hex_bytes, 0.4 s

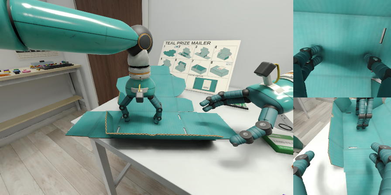R 183 171 217, -82 57 2, 1 -1 100, 112, tips 0 -65 145, 12 64 147, -12 63 147. L -17 232 300, 2 100 0, -100 2 2, 83, tips 0 51 145, 12 -49 147, -12 -48 147. Base. Head -3 27. Camera 251, 0 45 89, 100 0 0

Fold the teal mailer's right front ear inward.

7BE8358348008008001CB8008008008008008008008008008008008008008008004D28008008008007F27FD8007E57F5800800800800800
